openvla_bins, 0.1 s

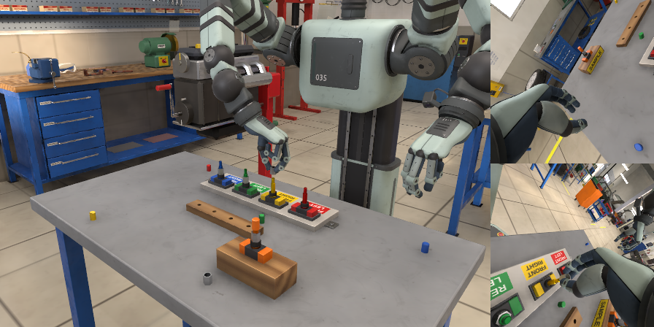R 62 6 892, 2 94 33, 93 11 -36, 7, tips 13 30 104, 20 49 105, 5 50 105, -8 36 47. L 289 39 654, 1 94 34, 84 -19 51, 22, tips 12 -22 105, 20 -56 105, 5 -56 105, -9 -34 55. Base. Camera 411, 0 -94 -34

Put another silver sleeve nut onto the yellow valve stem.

128 129 128 128 128 128 0 128 128 128 128 128 128 128 128 128 128 128 128 128 128 128 128 128 128 68 128 128 128 128 128 128 128 128 128 128 128 128 128 128 128
